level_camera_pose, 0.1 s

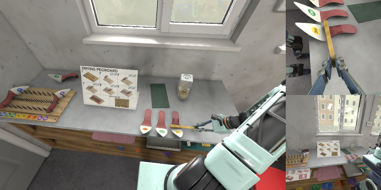R 355 721 343, -52 82 25, 10 -23 97, 13. Base. Head 6 49. Camera 758, 0 75 66, 100 0 0
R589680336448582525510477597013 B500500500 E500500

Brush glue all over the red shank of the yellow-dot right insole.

R594680335448582525510477597009 E499500
